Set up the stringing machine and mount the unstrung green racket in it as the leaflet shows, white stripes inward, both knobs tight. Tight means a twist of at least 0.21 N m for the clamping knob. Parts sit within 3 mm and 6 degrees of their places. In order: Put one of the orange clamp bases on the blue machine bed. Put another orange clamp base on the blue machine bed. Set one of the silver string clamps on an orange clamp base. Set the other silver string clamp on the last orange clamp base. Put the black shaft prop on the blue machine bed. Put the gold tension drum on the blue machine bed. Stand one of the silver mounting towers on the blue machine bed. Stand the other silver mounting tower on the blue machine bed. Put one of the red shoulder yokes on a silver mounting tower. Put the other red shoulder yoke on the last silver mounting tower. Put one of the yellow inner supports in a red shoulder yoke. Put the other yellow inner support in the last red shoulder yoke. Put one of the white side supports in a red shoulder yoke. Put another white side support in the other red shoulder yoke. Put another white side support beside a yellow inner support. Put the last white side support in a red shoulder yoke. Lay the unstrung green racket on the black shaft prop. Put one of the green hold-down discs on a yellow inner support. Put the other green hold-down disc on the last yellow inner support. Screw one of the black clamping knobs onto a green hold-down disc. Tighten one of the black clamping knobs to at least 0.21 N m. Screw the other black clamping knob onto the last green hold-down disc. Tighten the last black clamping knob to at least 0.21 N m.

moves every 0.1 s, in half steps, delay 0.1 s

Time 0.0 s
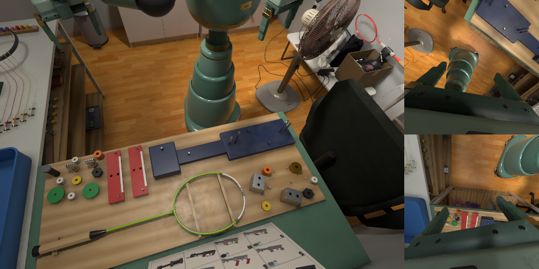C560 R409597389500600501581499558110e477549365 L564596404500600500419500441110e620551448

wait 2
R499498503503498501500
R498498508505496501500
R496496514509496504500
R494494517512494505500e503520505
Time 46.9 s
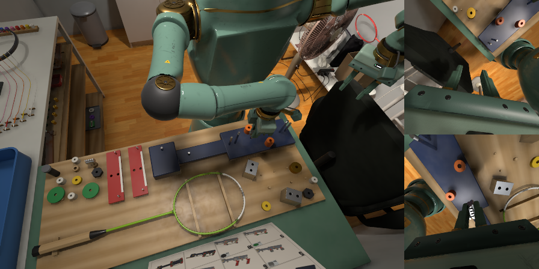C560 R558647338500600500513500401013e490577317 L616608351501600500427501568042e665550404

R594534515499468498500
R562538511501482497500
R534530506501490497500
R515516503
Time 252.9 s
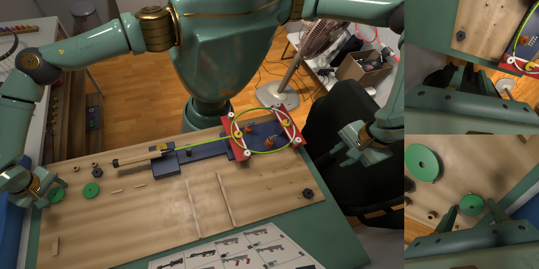C560 R380676287500600500461500408059e400587348 L611635309501600501463500593035e633561375

R500498500500500500460
R500498500498500501490
R500498500498500501490
R501500502500500500490
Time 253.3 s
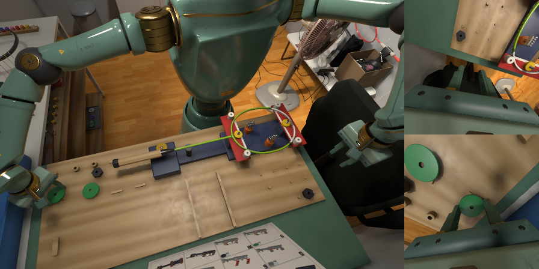C560 R380675286500600500461499408052e400587349 L611635309501600501463500593035e633561375

hold
hold
R500498500
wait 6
R501474502
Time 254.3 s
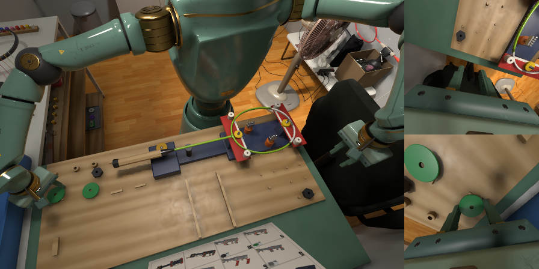C560 R380676286500600500461500408052e400587348 L611635309501600501463500593035e633561375

R509448504
R536426511502496499500e475502553
R566416518502490499500e476498558
R595420524502486499500
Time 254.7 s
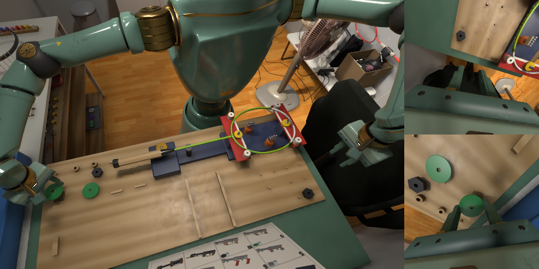C560 R387662288500600499464499407052e395588358 L611635309501600501463500593035e632561375

R613436527502484499500
R623450529502482499500
R626460531502480499500
R628468535502478499500
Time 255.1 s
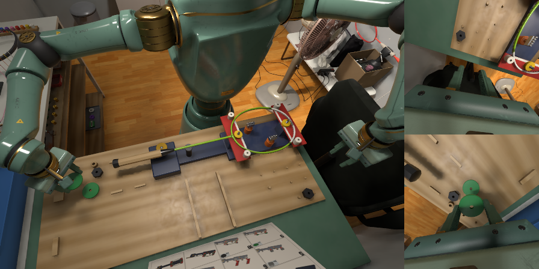C560 R411650294499600499476499403052e393587365 L611635309501600501463500593035e632561375

R632474537502478499500e503500489
R632478537501478497500e508502477
R632480537501478497500e511498464
R630482538502478496500
